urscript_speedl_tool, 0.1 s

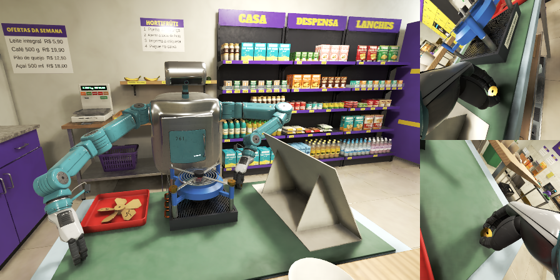R -382 487 491, 0 100 0, 66 0 -75, 20, tips 15 26 124, 24 60 126, 6 61 125. L 138 487 900, 0 100 0, 48 0 88, 20, tips 16 -29 124, 24 -65 125, 6 -63 125. Base. Camera 1291, 0 28 96, 100 1 0

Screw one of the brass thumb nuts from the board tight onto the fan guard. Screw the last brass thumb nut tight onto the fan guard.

speedl(in_tool([0.002, -0.004, -0.154, 0.00, 0.00, -0.22]), a=5) # right
rq_move(242) # right
set_thumb([0.000, 0.000, 0.000]) # right
set_index([0.000, 0.000, 0.000]) # right
set_middle([0.000, 0.000, 0.000]) # right
speedl(in_tool([-0.001, 0.000, -0.099, 0.03, -0.03, -0.09]), a=5) # left
rq_move(242) # left
set_thumb([0.000, 0.000, 0.000]) # left
set_index([0.000, 0.000, 0.000]) # left
set_middle([0.000, 0.000, 0.000]) # left
set_base([0.000, 0.000, 0.00])
